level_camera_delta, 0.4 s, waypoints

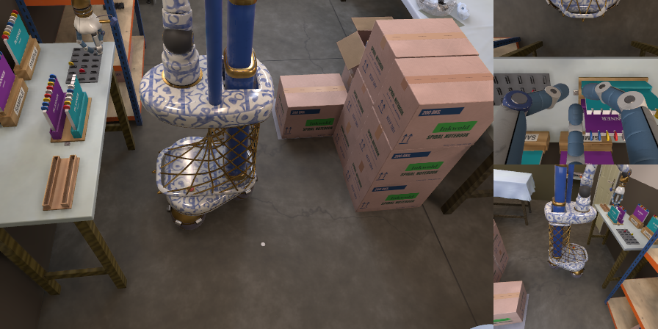R -509 912 1180, 1 100 1, -39 1 -92, 20, tips 0 -18 146, 15 9 146, -16 9 147. Base. Camera 1915, 4 80 59, 100 -6 0

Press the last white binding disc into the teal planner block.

R501500500500500500501i500500500m500500499 B414470500
